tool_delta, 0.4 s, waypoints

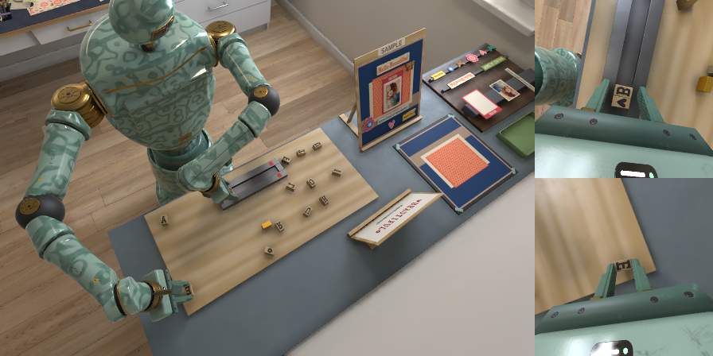R -201 864 96, 43 89 17, 37 0 -93, 29. L -97 871 412, 38 90 23, 53 0 -85, 49. Base. Camera 913, 3 88 47, 100 -3 0

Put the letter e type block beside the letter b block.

R532488468490500520473 L531500466496499508501 B500500500
